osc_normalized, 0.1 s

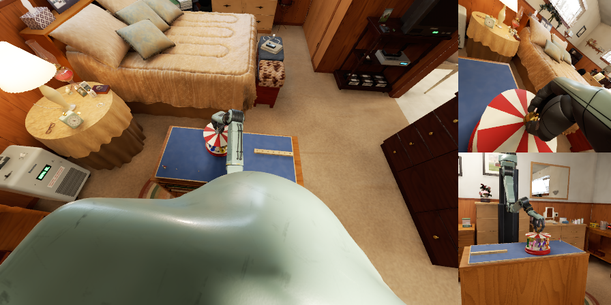R 597 297 950, 3 5 -100, 57 82 5, 16, tips 19 36 149, 31 72 149, 7 72 149, -13 51 68. Base. Head 21 62. Camera 68 23 1726, 45 17 -88, 37 -93 0

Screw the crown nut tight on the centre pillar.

[0.000, 0.000, 0.000, 0.001, -0.003, -0.190, 0.97, 0.000, 0.000, 0.000, 0.000, 0.000, 0.000, 0.000, 0.000, 0.000, 0.000, 0.000, 0.000, 0.000, 0.000, 0.000, 0.000, 0.000]
